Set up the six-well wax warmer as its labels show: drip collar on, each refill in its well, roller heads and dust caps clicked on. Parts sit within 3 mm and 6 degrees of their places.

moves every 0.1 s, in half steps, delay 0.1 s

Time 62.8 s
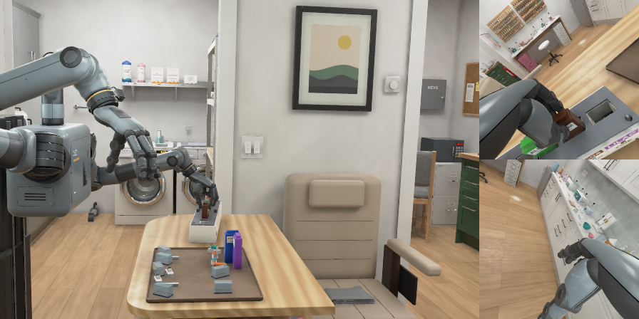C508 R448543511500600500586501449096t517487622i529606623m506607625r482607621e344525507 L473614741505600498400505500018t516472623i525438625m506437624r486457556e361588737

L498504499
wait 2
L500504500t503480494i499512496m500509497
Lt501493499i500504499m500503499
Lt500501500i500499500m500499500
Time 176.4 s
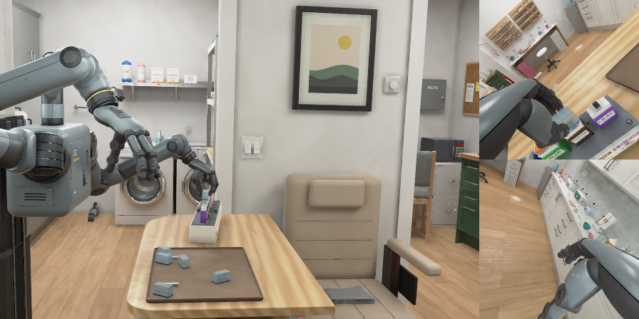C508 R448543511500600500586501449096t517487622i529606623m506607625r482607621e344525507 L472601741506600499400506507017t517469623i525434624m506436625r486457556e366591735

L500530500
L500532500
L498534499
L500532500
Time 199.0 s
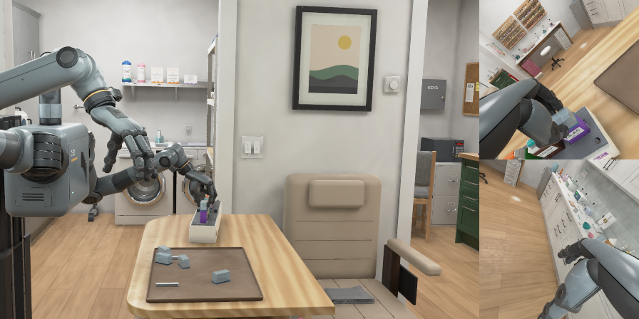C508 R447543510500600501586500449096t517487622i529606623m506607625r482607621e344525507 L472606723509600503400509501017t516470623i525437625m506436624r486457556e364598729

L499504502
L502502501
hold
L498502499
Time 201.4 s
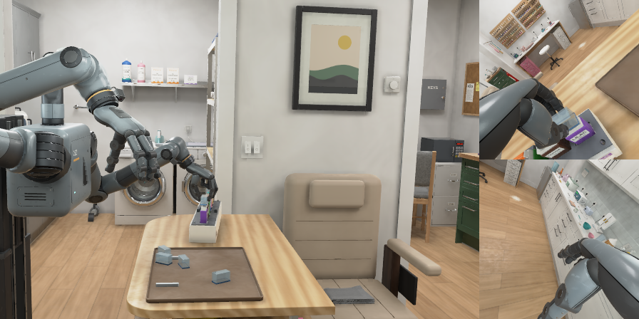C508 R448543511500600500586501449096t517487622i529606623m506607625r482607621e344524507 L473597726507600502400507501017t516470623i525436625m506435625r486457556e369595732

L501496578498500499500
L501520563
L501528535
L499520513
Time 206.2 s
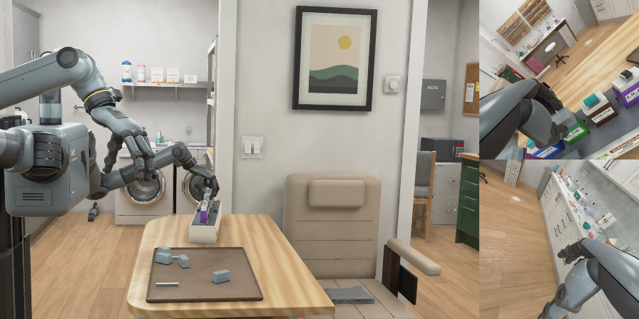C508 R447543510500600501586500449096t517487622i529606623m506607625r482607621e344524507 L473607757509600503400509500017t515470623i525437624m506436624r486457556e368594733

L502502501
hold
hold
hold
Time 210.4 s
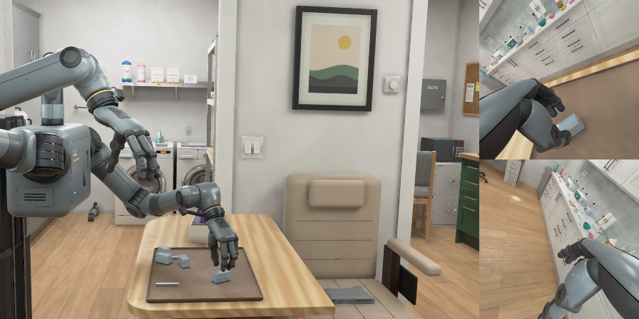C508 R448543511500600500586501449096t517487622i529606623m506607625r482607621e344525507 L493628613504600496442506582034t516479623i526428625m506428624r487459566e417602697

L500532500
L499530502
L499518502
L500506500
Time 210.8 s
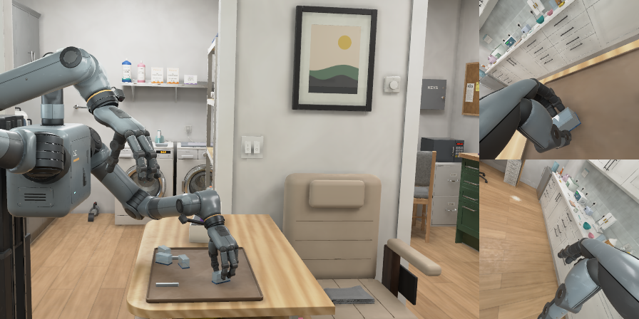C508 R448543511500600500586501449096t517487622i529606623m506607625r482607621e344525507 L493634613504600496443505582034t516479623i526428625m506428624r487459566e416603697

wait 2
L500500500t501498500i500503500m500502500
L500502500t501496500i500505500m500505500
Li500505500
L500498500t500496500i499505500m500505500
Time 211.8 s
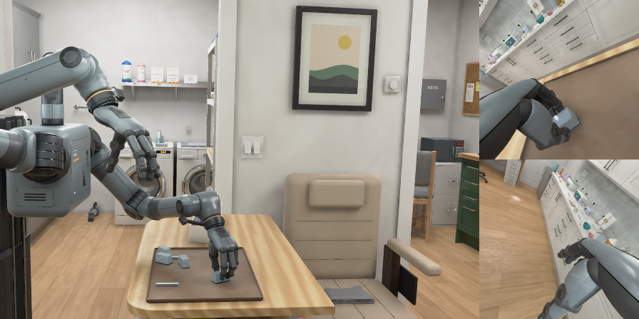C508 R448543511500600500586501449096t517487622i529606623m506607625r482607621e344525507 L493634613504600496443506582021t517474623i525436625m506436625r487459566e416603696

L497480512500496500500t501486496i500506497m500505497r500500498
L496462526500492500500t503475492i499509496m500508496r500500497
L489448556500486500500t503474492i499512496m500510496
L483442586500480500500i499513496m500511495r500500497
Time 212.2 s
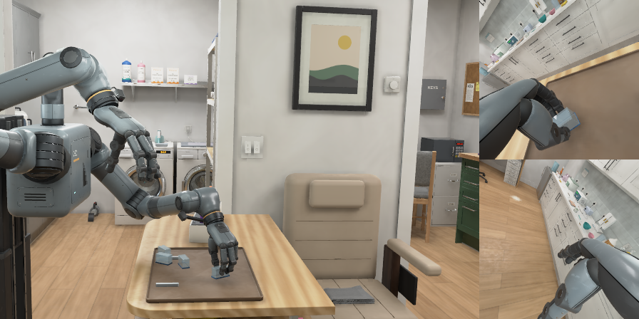C508 R448543511499600500586501449096t517487622i529606623m506607625r482607621e344525507 L492629617505600496439506579018t517472623i525437624m506437624r487459564e414603701

L481444609500476500500m500512495r500500497
L479448619502472501500
L478452620501470503500r500500497
L478454620499470502500e445494551
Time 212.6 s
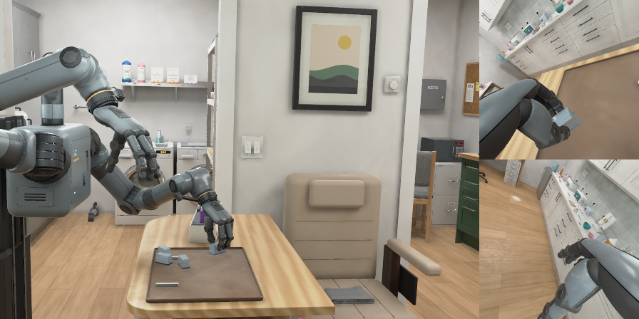C508 R448543511500600500586501449096t517487622i529606623m506607625r482607621e344525507 L488617641505600497425506566018t517472623i525437624m506437624r487459561e403602715

L477454622499470502500e442492548
L478454625502470501500r500499498e446486545
L478454625502470501500
L478454625499470502500
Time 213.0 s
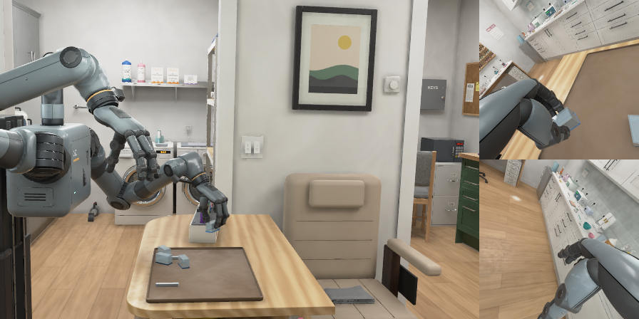C508 R448543511500600500586501449096t517487622i529606623m506607625r482607621e344525507 L483607668506600498412506547018t517472623i525437624m506437624r487459558e390599724

L479454623499470502500r500499499
L479454623502470501500
L478456625502470501500
L478462625499470502500e467492513
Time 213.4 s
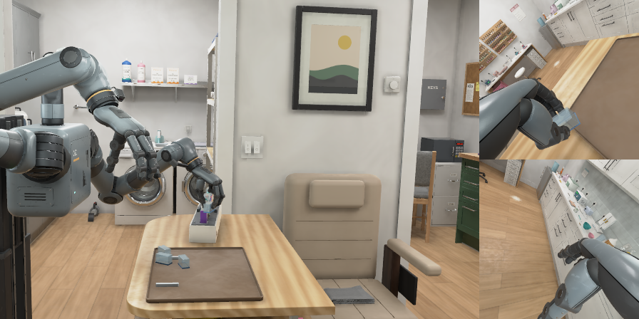C508 R448543511500600500586501449096t517487622i529606623m506607625r482607621e344525507 L478597695506600499404505526018t517472623i525437624m506437624r486458557e380596731

L479476619499472502500
L481492609500474500500
L487512577502482501500
L494528543502490501500
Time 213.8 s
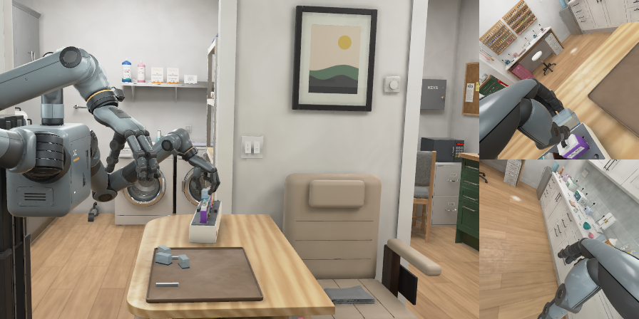C508 R448543511500600500586501449096t517487622i529606623m506607625r482607621e344525507 L474593720505600500400505506018t517472623i525437624m506437624r486458557e373596731

L497522518
hold
L501500498
hold
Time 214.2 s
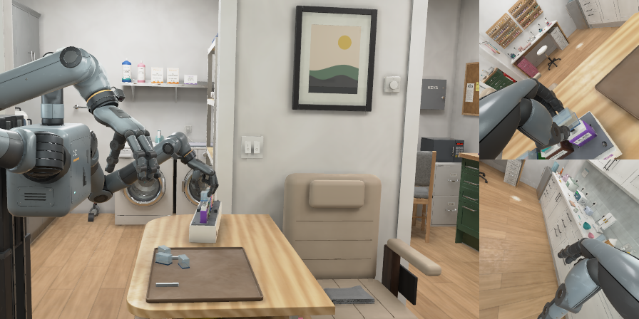C508 R448543511500600500586501449096t517487622i529606623m506607625r482607621e344525507 L473597723505600501400505503018t517472623i525437624m506437624r486458557e371596731

L500502500t503471489i499515495m500513495
L500514500502498501500t504465485i498519493m500516493
L498526499504498501500t505464484m500517492
L498532499t505463483i498521492m500519491
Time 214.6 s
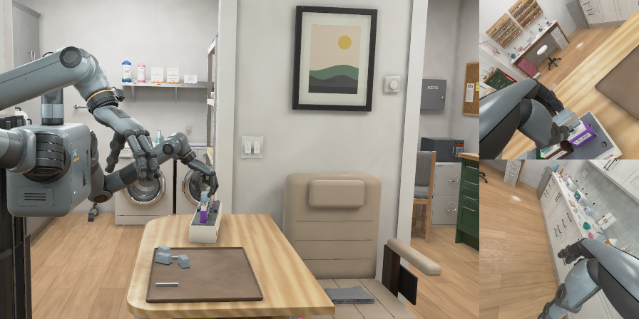C508 R448543511500600500586501449096t517487622i529606623m506607625r482607621e344525507 L473599723504600502400504502018t516472623i525438625m506437624r486458557e370597730

L500534500
L500536500
L500536500
L500534500
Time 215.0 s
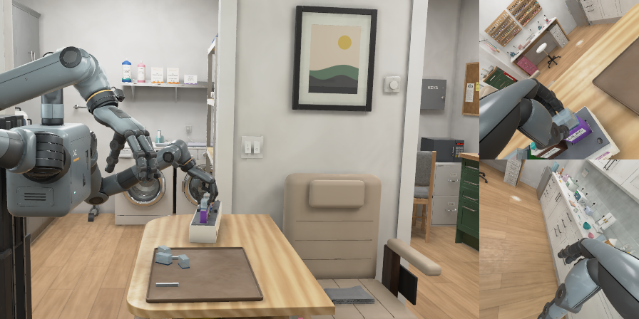C508 R448543511500600500586501449096t517487622i529606623m506607625r482607621e344525507 L473606723504600502400504502017t516471623i525438625m506437624r486458557e368599729

L500540500
L500542500
L501538503
L501522503
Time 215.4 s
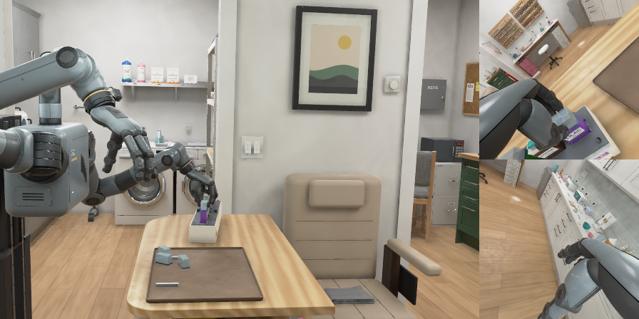C508 R447543510500600501586500449096t517487622i529606623m506607625r482607621e344524507 L473606723507600503400507502017t515471622i525438625m506437624r486458557e367599728

L501504503
L502502501
L500502500
hold
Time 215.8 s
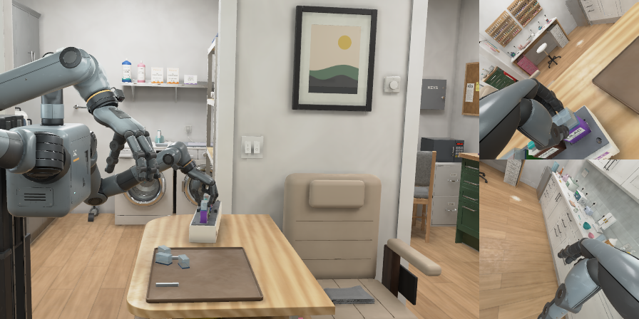C508 R448543511499600500586501449096t517487622i529606623m506607625r482607621e344525507 L473606723504600502400504502017t516471623i525438625m506437624r486458557e368599729

hold
L500482500
L500460504
L502438518
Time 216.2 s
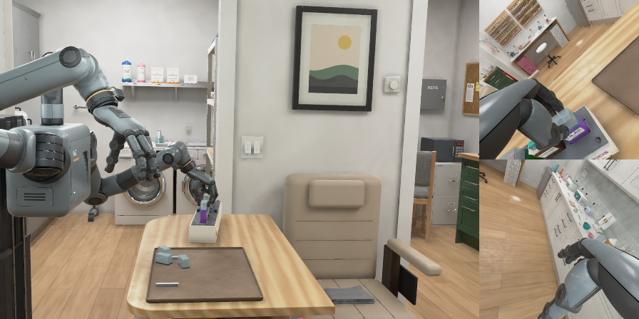C508 R448543511500600500586501449096t517487622i529606623m506607625r482607621e344525507 L473603723504600502400504502017t516471623i525438625m506437624r486458557e369597730

L499434536
L499460562
L501496580
L501520563
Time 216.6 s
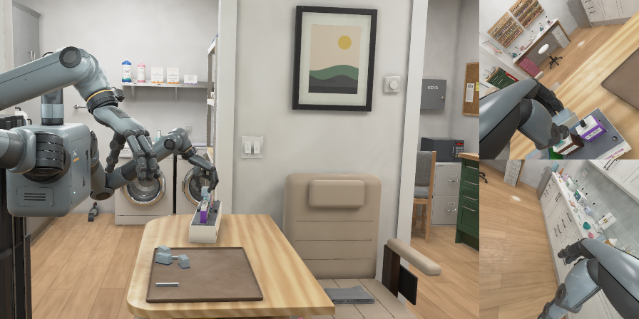C508 R448543510500600500586501449096t517487622i529606623m506607625r482607621e344525507 L473593734504600503400504502017t516471623i525438625m506437624r486458557e372594733

L499528534
L499520513500500500500
L499506502
hold
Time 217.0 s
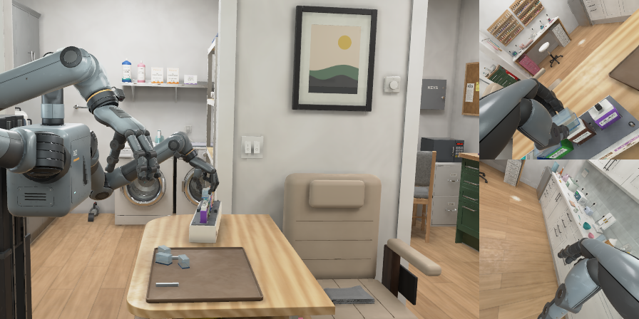C508 R448543511500600500586501449096t517487622i529606623m506607625r482607621e344525507 L473598741504600502400504502017t516471623i525438625m506437624r486458557e371594733

hold
L502514501
L502528501
L500532500
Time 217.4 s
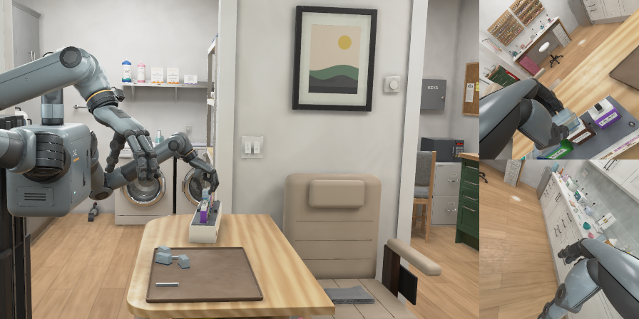C508 R448543511500600500586501449096t517487622i529606623m506607625r482607621e344525507 L473600741504600502400504502017t516471623i525438625m506437624r486458557e370595732

L500532500
L500532500
L500534500
L500532500
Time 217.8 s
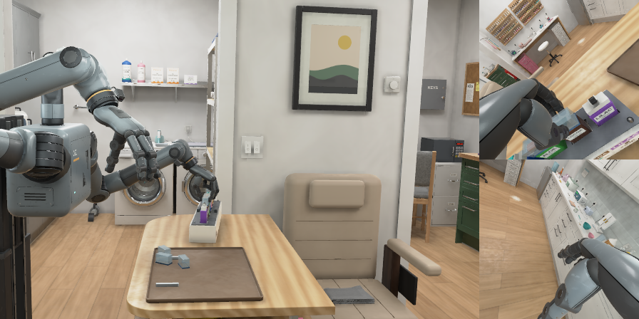C508 R448543511500600500586501449096t517487622i529606623m506607625r482607621e344524507 L473606741504600502400504502017t516471623i525438625m506437624r486458557e368597730

L500542500
L502542501
L501538503
L501522503
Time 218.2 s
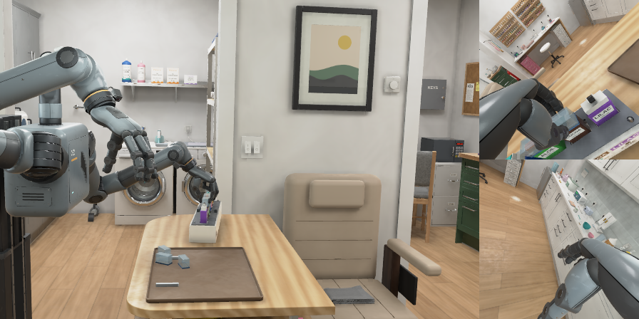C508 R447543510500600501586500449096t517487622i529606623m506607625r482607621e344524507 L473606741506600504400506502017t515471622i525438625m506437624r486458557e368597730

L501504503
L501502503
L500502500
hold
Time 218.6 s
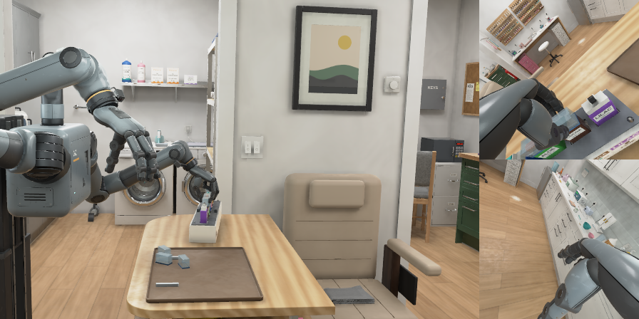C508 R448543511499600500586501449096t517487622i529606623m506607625r482607621e344525507 L473606741504600502400504502017t516471623i525438625m506437624r486458557e368597731

hold
hold
Lt502480494i499511497m500510496
L500504500t501500500i500501500m500501500
Lt500501500i500499500m500499500
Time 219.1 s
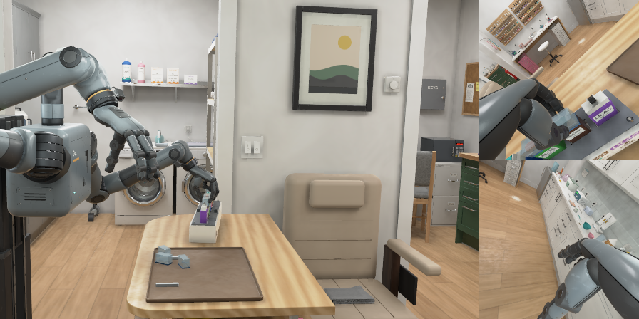C508 R448543511500600500586501449096t517487622i529606623m506607625r482607621e344525507 L473606741504600502400504502019t516473623i525437625m506437625r486458557e368597730

L500500500t500501500i500498500m500498500
L500478500t500501500i500498500m500498500
L504456495t500502500i500497500m500498500
L523456464500494500500t501506500i501492500m500493500r500501504
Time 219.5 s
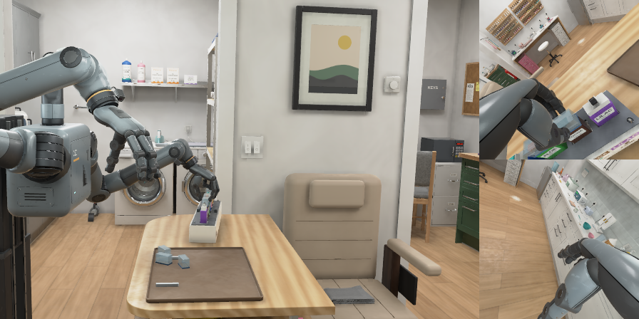C508 R448543511500600500586501449096t517487622i529606623m506607625r482607621e344525507 L474601740504600502400504502024t516475623i525435625m506434625r486458557e370595732

L543470429500490500500t501505500r500501505
L557492404500486500500t501503501i500495500r500501505
L564516394500484500500r500501505e562514479
L558528387501484498500r500501505
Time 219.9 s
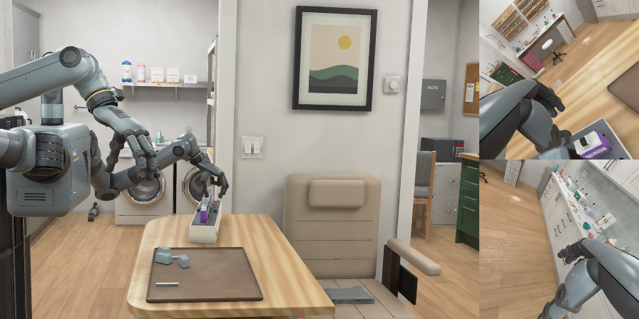C508 R448543511500600500586500449096t517487622i529606623m506607625r482607621e344525507 L485599721503600502400504492035t517479624i526428625m506428625r487459563e382596730

L544532384501484498500t500499500
L518532378501484498500
L496532376499484497500
L474532376499486497500
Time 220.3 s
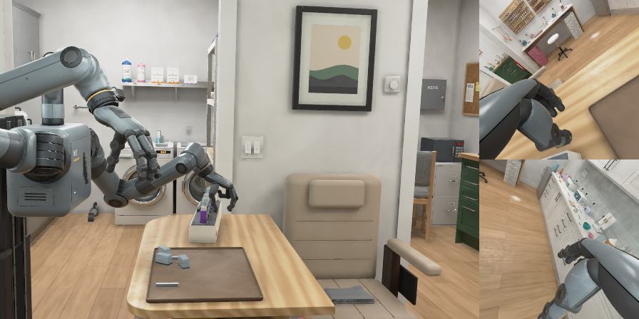C508 R448543511499600500586501449096t517487622i529606623m506607625r482607621e344525507 L490606694505600503402505480035t517479624i526427625m506428625r487460566e392601722

L455530381500486500500
L441528388500488500500
L431528393500488500500
L427532396500488500500
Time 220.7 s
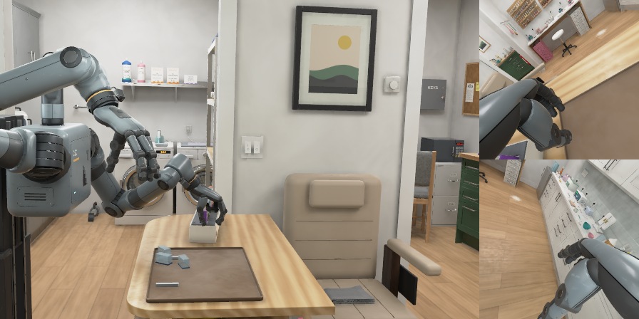C508 R448543511499600500586501449096t517487622i529606623m506607625r482607621e344525507 L478612669505600503405506470034t517479624i526428625m506428625r487460566e392608713

L428536398500490500500
L434544407500490500500e489522461
L443550421500492500500e487518467
L463552451500496500500e482514480
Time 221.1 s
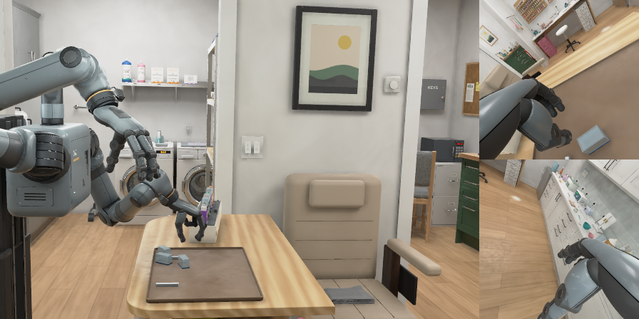C508 R448543511499600500586501449096t517487622i529606623m506607625r482607621e344524507 L463621648506600503407507463034t517479624i526428625m506428625r487460566e389613704

L482546476499498502500e484508492
L493528491
hold
hold
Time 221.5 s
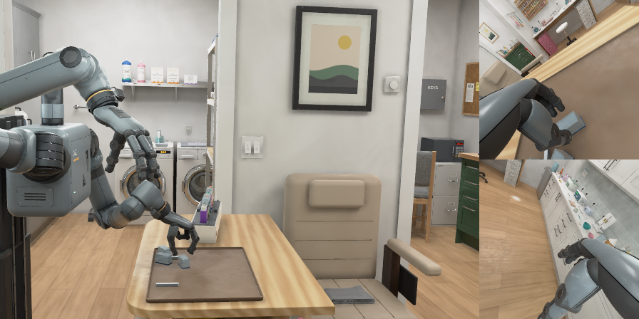C508 R448543511500600500586501449096t517487622i529606623m506607625r482607621e344525507 L461628645505600503408506462034t517479624i526428625m506428625r487460566e387614703

hold
L503500503496500500500
L506502507493500502500
L504512506
L501524503
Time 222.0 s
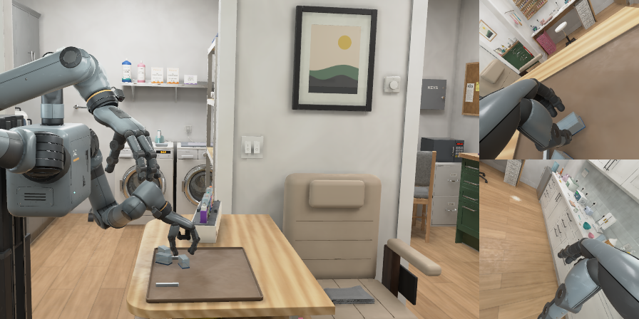C508 R448543511500600500586501449096t517487622i529606623m506607625r482607621e344525507 L462628645505600500408504462034t517479624i526428625m506428625r487460566e386614703

L500530500
L499526502
L499516502
hold
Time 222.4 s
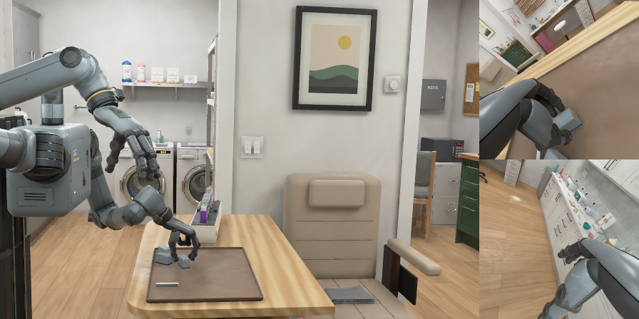C508 R448543511500600500586501449096t517487622i529606623m506607625r482607621e344525507 L462634646504600500408504462034t517479624i526428625m506428625r487460566e384614704

hold
hold
Lt500494500i499507500m500505500
hold
Li499507500m500506500
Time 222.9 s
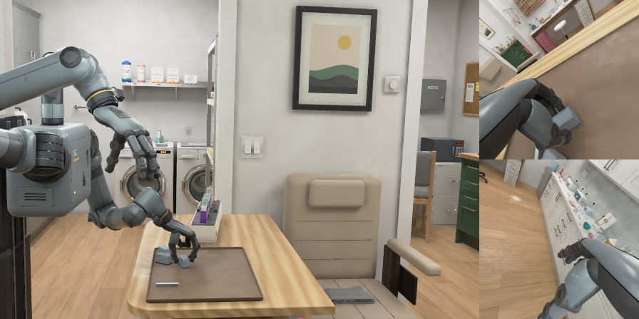C508 R448543511500600500586501449096t517487622i529606623m506607625r482607621e344525507 L462634646504600500408504462026t517475624i525432625m506431625r487460566e383614704

Lt500495500i499508500m500506500
Li499507500m500506500
Lt500501500i500502499m500503500
Lt501489497i499507497m500504498r500500499
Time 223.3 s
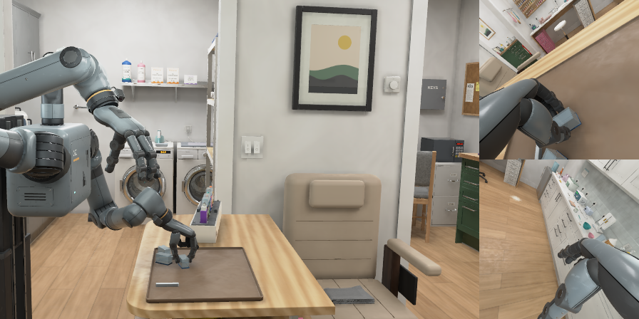C508 R448543511500600500586501449096t517487622i529606623m506607625r482607621e344525507 L462634646505600500408504462021t516474624i525437626m506436625r487460566e384614704

L500498500t502479493i499511496m500508496r500500497
L506480507500502500500t503471490i499514495m500511495
L517460517500504500500m500511495r500500497
L538448541499506502500i499515495m500512495r500500497
